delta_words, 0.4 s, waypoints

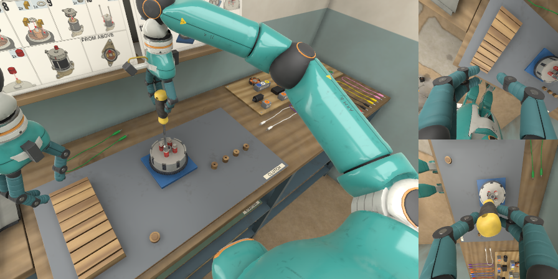R -87 378 477, 1 100 -1, -61 1 79, 28, tips 0 -23 145, 12 23 147, -12 21 147. L -272 400 231, 0 100 0, 39 0 92, 30, tips 0 24 145, 12 -23 147, -12 -23 147. Base. Camera 692, 7 73 68, 100 -9 0

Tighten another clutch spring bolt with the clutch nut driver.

R left 2 cw 52 close 19t500515495i500488497m500492497 L right 0 close 1t500500500i500501500
